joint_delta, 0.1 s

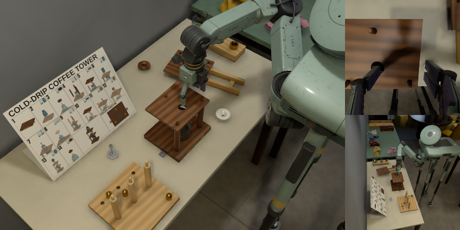R joints 59 111 -70 132 -62 91 77, 538 72 200, 0 -1 -100, 0 -100 1, 87. Torso joints 611. Base. Camera 41 770 1156, 40 -48 -78, -76 -65 0

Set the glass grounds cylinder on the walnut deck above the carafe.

R530495534469518541430500
